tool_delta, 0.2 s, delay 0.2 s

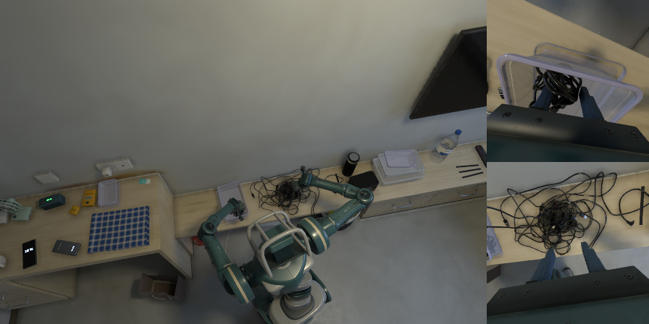R 220 1765 836, -5 97 23, 97 -1 24, 51. L -185 1963 775, -4 98 17, -96 2 -29, 46. Base. Camera 1998, -6 86 50, 100 7 0

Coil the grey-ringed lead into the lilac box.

R500500500 L500499484499502500529 B500500500
